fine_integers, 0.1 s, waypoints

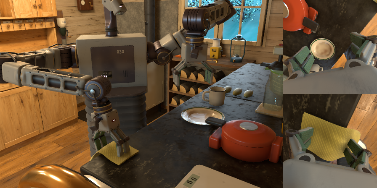R 553 -20 904, 13 14 -98, -69 -70 -19, 102. L 457 295 1107, 0 0 -100, 0 -100 0, 112. Camera 1309 8 1383, -94 10 -34, 12 99 -3
55338,-2010,90397,-27376,11186,-1012,10178,45709,29469,110682,31402,9,-21,11198

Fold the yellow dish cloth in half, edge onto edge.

55569,-1806,90197,-26861,10994,-1269,9194,45763,29530,110606,31411,9,-13,11200
